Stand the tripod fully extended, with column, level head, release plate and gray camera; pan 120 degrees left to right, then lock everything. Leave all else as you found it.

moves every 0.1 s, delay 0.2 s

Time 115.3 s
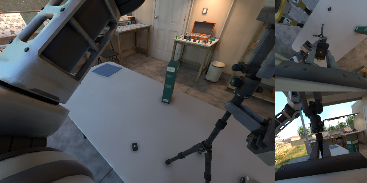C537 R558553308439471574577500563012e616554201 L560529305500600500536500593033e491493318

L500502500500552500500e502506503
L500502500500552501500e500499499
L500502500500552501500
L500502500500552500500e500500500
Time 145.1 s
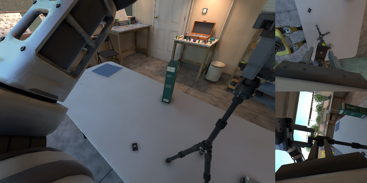C537 R562537301454500589529594515019e617544187 L560530305500600500589500545050e490491317

R500500500486500527500
R500500500492500516500
R500500500497500506513
hold
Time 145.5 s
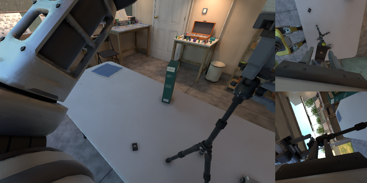C537 R562537301453500589483598491019e617548187 L560530305500600500589500545050e490491317

hold
hold
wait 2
R505500489 L500490500
R511500479 L499480500e501491492
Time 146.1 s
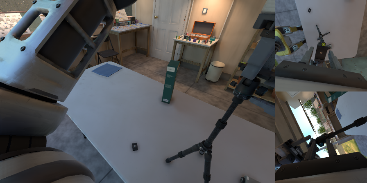C537 R562537301453500589478597488032e616549187 L560530305500600500589500545050e490491317

R513499476 L497477501e498489492
R511499478 L492482504500497500500
R511498480500499500500 L479493514502483498500
R511495481501498500500 L466505522504466497500
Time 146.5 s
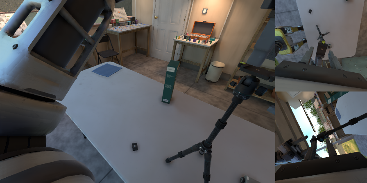C537 R566537293454500589478597489032e615548178 L559523306500600500589500545050e490488315

R510494483501497500500 L459518526504456496500e450495517
R510494485501497500500 L458530525503454496500e448499515
R510495488501497500500 L460538523501455495500e451505514
R508495490501497501500 L462542521500457495503
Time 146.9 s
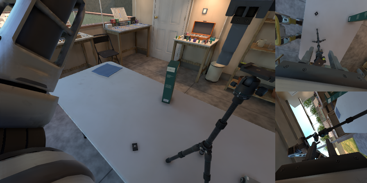C537 R571536285451499587479597489032e611551168 L544527315504600506555493583050e475486320

R507496492 L464545519498459496500
R506496492500499500500 L467548517497461497500
R506497493500498500500 L470550515496463497500e470516508
R506497494 L471551513496465497500
